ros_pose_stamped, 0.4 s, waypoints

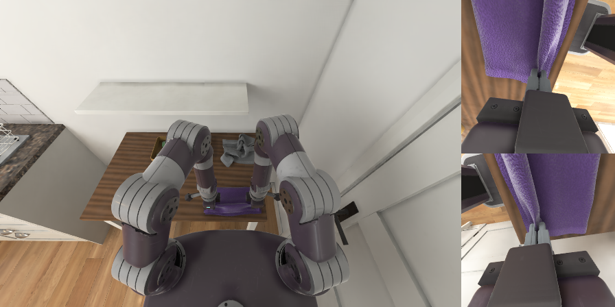R 324 -114 41, 1 0 -100, 100 1 1, 7. L 319 92 43, -1 0 -100, -100 1 1, 6. Base. Head 0 52. Camera 18 0 844, 61 0 -79, 0 -100 0
right_pose: {position: {x: 0.3239, y: -0.1139, z: 0.0413}, orientation: {x: 0.705, y: 0.709, z: 0.003, w: 0.002}}
right_gripper: {position: 0.0067}
left_pose: {position: {x: 0.3186, y: 0.0919, z: 0.0434}, orientation: {x: 0.704, y: -0.711, z: -0.004, w: 0.001}}
left_gripper: {position: 0.0056}
base: {forward: 0.0000, left: 0.0000, turn_left: 0.000}
head: {pan: 0.001, tilt: 0.908}

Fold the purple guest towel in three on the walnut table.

right_pose: {position: {x: 0.3199, y: -0.1139, z: 0.0293}, orientation: {x: 0.705, y: 0.709, z: 0.001, w: 0.006}}
right_gripper: {position: 0.0039}
left_pose: {position: {x: 0.3146, y: 0.0919, z: 0.0314}, orientation: {x: 0.703, y: -0.711, z: -0.006, w: 0.001}}
left_gripper: {position: 0.0037}
base: {forward: 0.0002, left: -0.0001, turn_left: 0.000}
